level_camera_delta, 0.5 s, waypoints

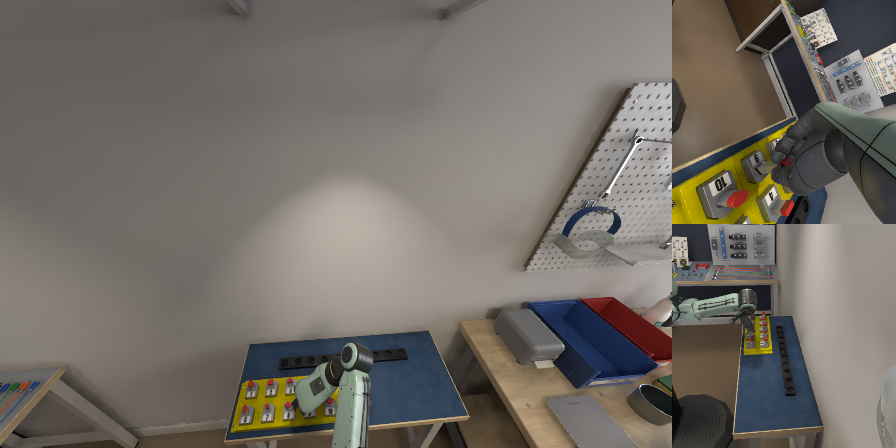R -83 852 318, -19 94 29, -86 -2 -51, 4, tips 20 44 149, 31 65 150, 9 69 150, -13 52 67. Base. Head -5 31. Camera 921, 0 52 85, 100 0 0

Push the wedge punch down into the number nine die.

R500513499500500500496t499510497i499497499m500493497r500500500 B500500500
